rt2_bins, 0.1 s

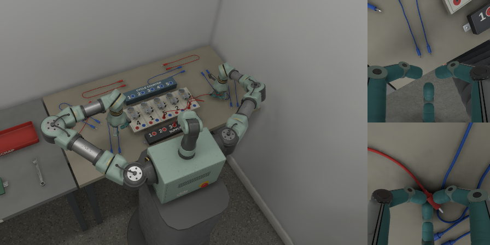R 509 -519 2, 0 0 -100, -16 -99 0, 9, tips 0 -12 131, 13 9 131, -10 3 131. L 384 167 187, 0 0 -100, 0 -100 0, 23, tips 0 20 132, 17 -10 132, -17 -10 132. Base. Camera -482 404 1540, 47 -34 -81, -44 -89 11

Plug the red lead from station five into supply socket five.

0 128 128 137 128 128 128 255 128 127 129 129 129 130 127 129 129 128 128 128 128 128 128 213 128 128 128 128 128 128 128 128 128 128 128 128
